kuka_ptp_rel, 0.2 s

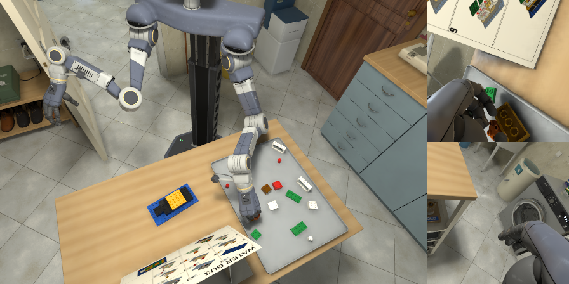R joints -8 64 64 103 -28 -108 -67, 471 -399 1041, 0 0 -100, 100 0 0, 96, tips 15 -12 123, 21 106 124, 4 106 125, -13 107 122, -28 104 102. L joints 52 41 -49 80 4 -81 12, 537 451 897, -20 29 -94, -92 -38 8, 13, tips 17 -27 107, 17 -67 107, 6 -44 74, -10 -40 66, -21 -39 59. Torso joints 619. Base. Camera 912 404 1845, -55 -18 -82, -36 93 4

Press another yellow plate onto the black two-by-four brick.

R: PTP_REL {A1 -0.05, A2 -0.01, A3 -0.01, A4 0.01, A5 -0.01, A6 0.02, A7 0.03}
L: PTP_REL {A1 4.31, A2 -2.15, A3 0.04, A4 3.62, A5 5.12, A6 3.01, A7 -8.69}
L: GRIP(17.2)
L: SET_thumb({thumb_x 0.3, thumb_y 6.8, thumb_z 2.5})
L: SET_index({index_x 0.2, index_y -2.1, index_z 4.0})
L: SET_middle({middle_x 0.0, middle_y 0.0, middle_z 2.0})
L: SET_ring({ring_x 0.0, ring_y 0.0, ring_z 2.0})
